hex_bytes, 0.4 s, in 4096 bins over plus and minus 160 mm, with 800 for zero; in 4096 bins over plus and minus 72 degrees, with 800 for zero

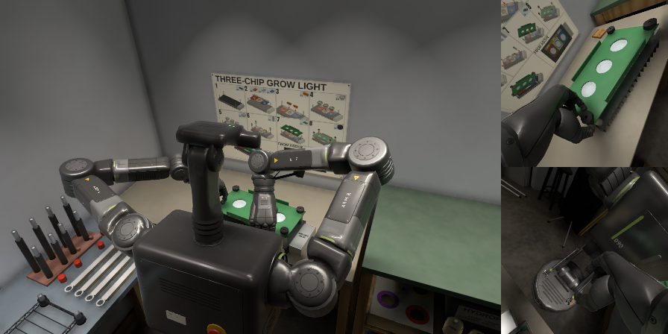R 7 723 735, 0 100 0, -8 0 -100, 20, tips 14 22 124, 15 71 125, 7 43 74, -10 40 66, -21 39 60. L -182 794 995, 0 100 -1, -85 -1 -52, 19, tips 15 -23 125, 15 -71 125, 6 -43 74, -10 -39 65, -22 -39 59. Base. Camera 896, -4 54 84, 100 7 0

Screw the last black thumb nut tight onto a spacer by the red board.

800800800800800800CAC8008008008008008008008008008008008008008008007FD8048027FC7FE3E1CC98008008008008008008008008008017F380E80C800801800800800
